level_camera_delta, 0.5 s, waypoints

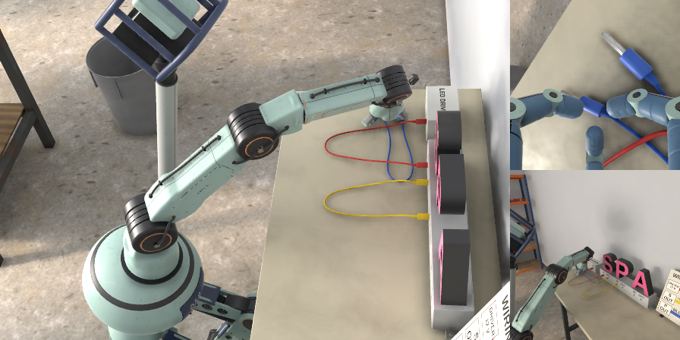R 153 1351 1419, -5 85 53, 8 53 -84, 26, tips 0 -21 133, 18 10 133, -18 10 133. Base. Camera 2227, -10 73 68, 99 14 0

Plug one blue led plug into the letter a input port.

R502507501499487500486t500507500i493496500m507496500
